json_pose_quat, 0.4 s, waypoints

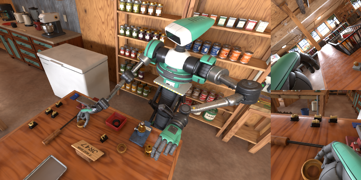R 704 -299 14, 59 6 -80, 10 -100 0, 34, tips 16 12 125, 15 78 125, 6 43 73, -10 40 65, -21 40 58. L 656 251 242, 58 3 -81, -81 -4 -58, 46, tips 15 -16 124, 24 -77 125, 6 -77 125, -10 -40 66, -22 -39 59. Base. Camera 944 328 794, -62 -47 -62, -64 77 6
{"right": {"position": [0.704, -0.299, 0.014], "rotation": [0.015, -0.948, -0.046, -0.314], "gripper": 0.034, "thumb": [0.016, 0.012, 0.125], "index": [0.015, 0.078, 0.125], "middle": [0.006, 0.043, 0.073], "ring": [-0.010, 0.040, 0.065], "little": [-0.021, 0.040, 0.058]}, "left": {"position": [0.656, 0.251, 0.242], "rotation": [0.223, -0.689, 0.658, -0.209], "gripper": 0.046, "thumb": [0.015, -0.016, 0.124], "index": [0.024, -0.077, 0.125], "middle": [0.006, -0.077, 0.125], "ring": [-0.010, -0.040, 0.066], "little": [-0.022, -0.039, 0.059]}, "base": [0.000, 0.000, 0.000]}

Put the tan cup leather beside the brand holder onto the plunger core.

{"right": {"position": [0.703, -0.299, 0.025], "gripper": 0.018, "thumb": [0.016, 0.022, 0.124], "index": [0.016, 0.069, 0.124], "middle": [0.006, 0.043, 0.068], "ring": [-0.010, 0.040, 0.061], "little": [-0.021, 0.040, 0.055]}, "left": {"ring": [-0.010, -0.040, 0.065]}}
